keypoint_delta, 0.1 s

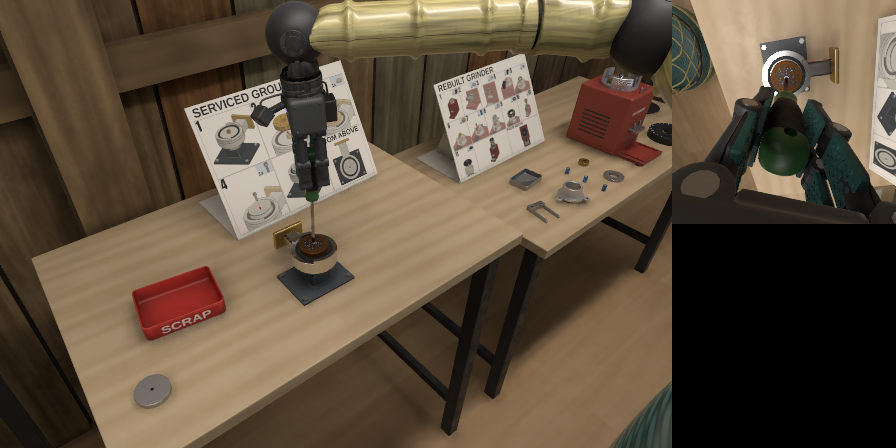R -49 451 722, 5 100 1, -19 0 98, 30. Camera 704, -1 62 79, 100 2 0

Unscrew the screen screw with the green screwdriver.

R500501499513500520484500488
